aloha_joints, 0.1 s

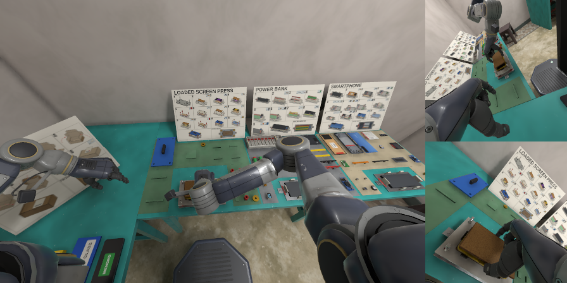R joints 10 65 -109 111 24 -94 108, 364 23 76, 2 0 -100, 100 1 2, 44, tips 15 6 124, 15 85 126, 7 45 63, -10 42 56, -22 42 51. L joints 90 80 -92 96 116 -80 -78, 364 341 169, 0 -1 -100, -17 99 -1, 51, tips 15 -2 124, 15 -92 126, 6 -44 74, -10 -40 66, -21 -39 59. Torso joints 610. Base. Camera 111 -5 666, 65 -6 -76, -8 -100 0
[1.574, 1.395, -1.602, 1.672, 2.027, -1.391, -1.362, 0.53, 0.015, -0.002, 0.124, 0.015, -0.092, 0.126, 0.006, -0.044, 0.074, -0.010, -0.040, 0.066, -0.021, -0.039, 0.059, 0.175, 1.141, -1.896, 1.935, 0.413, -1.643, 1.877, 0.46, 0.015, 0.006, 0.124, 0.015, 0.085, 0.126, 0.007, 0.045, 0.063, -0.010, 0.042, 0.056, -0.022, 0.042, 0.051, 0.610, 0.000, 0.000, 0.000]

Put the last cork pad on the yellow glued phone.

[1.574, 1.395, -1.601, 1.672, 2.027, -1.391, -1.362, 0.53, 0.015, -0.001, 0.124, 0.015, -0.092, 0.126, 0.006, -0.044, 0.074, -0.010, -0.040, 0.065, -0.022, -0.040, 0.059, 0.176, 1.134, -1.905, 1.928, 0.404, -1.636, 1.879, 0.30, 0.016, 0.027, 0.123, 0.017, 0.065, 0.124, 0.007, 0.045, 0.063, -0.010, 0.042, 0.056, -0.021, 0.042, 0.051, 0.610, 0.000, 0.000, 0.000]
